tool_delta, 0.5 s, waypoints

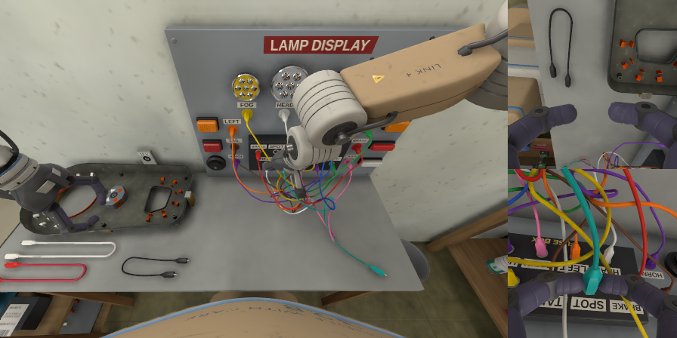R 80 413 346, -6 86 51, -99 0 -12, 9, tips 0 -14 129, 0 12 130. L -347 401 203, 29 96 4, -13 0 99, 26, tips 0 22 130, 0 -21 131. Base. Head 0 50. Camera 1471, 0 77 64, 100 0 0

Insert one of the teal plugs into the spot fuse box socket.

R484503555508496512491t500518488i500473480 L500500500500500500501t500500500i500500500 B500500500
